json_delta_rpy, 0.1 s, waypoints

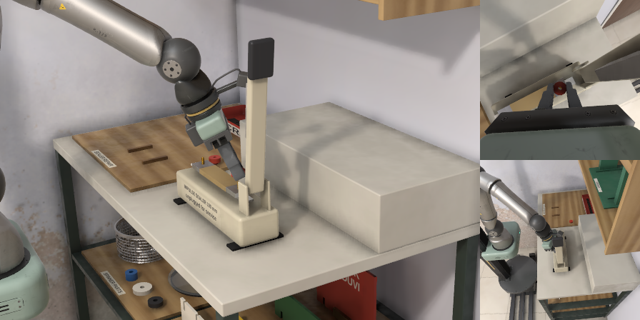R 462 -241 121, 38 -15 -91, -36 -93 0, 24. Base. Camera -122 -1436 645, 41 84 -36, 89 -46 -4

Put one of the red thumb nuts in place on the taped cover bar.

{"arm": {"position": {"x": 0.0, "y": 0.0, "z": -6.0}, "rotation": {"roll": 0.2, "pitch": 0.0, "yaw": -0.9}, "grip": 0.13}, "base": {"forward": 0.1, "left": 0.2, "turn_left": 0.0}}
